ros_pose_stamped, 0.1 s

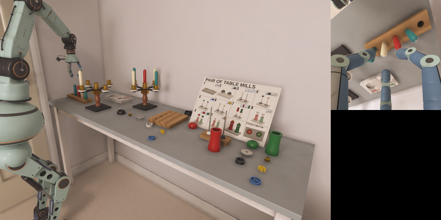R 385 167 208, 1 -2 -100, 86 51 0, 42, tips 0 -29 146, 25 14 146, -26 15 147. Base. Camera -344 -1303 475, 73 59 -33, 63 -77 3
pose: {position: {x: 0.3850, y: 0.1670, z: 0.2080}, orientation: {x: 0.497, y: 0.868, z: -0.007, w: 0.007}}
gripper: {position: 0.0423}
thumb: {thumb_x: 0.0000, thumb_y: -0.0289, thumb_z: 0.1464}
index: {index_x: 0.0251, index_y: 0.0143, index_z: 0.1465}
middle: {middle_x: -0.0256, middle_y: 0.0148, middle_z: 0.1465}
base: {forward: 0.0000, left: 0.0000, turn_left: 0.000}

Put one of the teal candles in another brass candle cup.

pose: {position: {x: 0.4045, y: 0.2146, z: 0.1700}, orientation: {x: 0.493, y: 0.870, z: -0.002, w: 0.005}}
gripper: {position: 0.0427}
thumb: {thumb_x: 0.0000, thumb_y: -0.0295, thumb_z: 0.1463}
index: {index_x: 0.0250, index_y: 0.0143, index_z: 0.1465}
middle: {middle_x: -0.0264, middle_y: 0.0150, middle_z: 0.1465}
base: {forward: 0.0000, left: 0.0001, turn_left: 0.000}
